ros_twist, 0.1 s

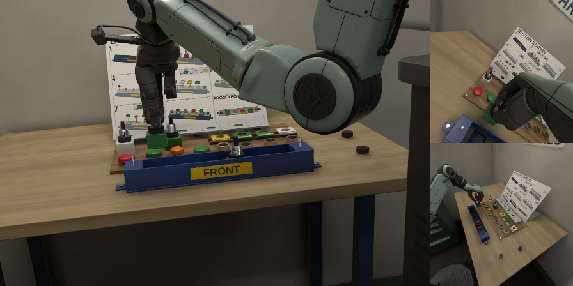R 552 283 116, 1 1 -100, 100 -6 1, 12, tips 20 39 148, 31 70 150, 9 71 150, -13 50 69. Base. Camera -371 326 331, 94 -16 -29, -19 -98 -7

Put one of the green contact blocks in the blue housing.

twist: {linear: {x: -0.155, y: -0.022, z: -0.053}, angular: {x: 0.00, y: 0.00, z: 0.00}}
gripper: {position: 0.000}
thumb: {thumb_x: 0.000, thumb_y: 0.000, thumb_z: 0.000}
index: {index_x: 0.000, index_y: 0.000, index_z: 0.000}
middle: {middle_x: 0.000, middle_y: 0.000, middle_z: 0.000}
ring: {ring_x: 0.000, ring_y: 0.000, ring_z: 0.000}
cmd_vel: {linear: {x: 0.000, y: 0.000}, angular: {z: 0.00}}
